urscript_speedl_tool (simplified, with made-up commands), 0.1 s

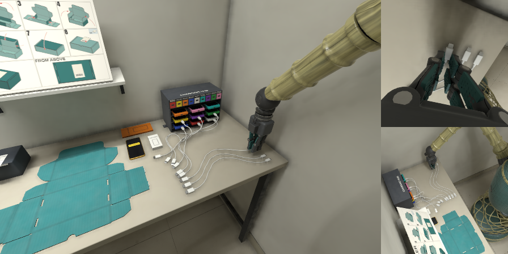R 286 491 571, 0 100 0, 44 0 -90, 11. Base. Camera 531, 0 56 83, 100 0 0

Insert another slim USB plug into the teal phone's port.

speedl(in_tool([-0.012, -0.103, -0.127, 0.00, 0.01, -0.97]), a=5)
rq_move(255)
set_base([0.000, 0.000, 0.00])
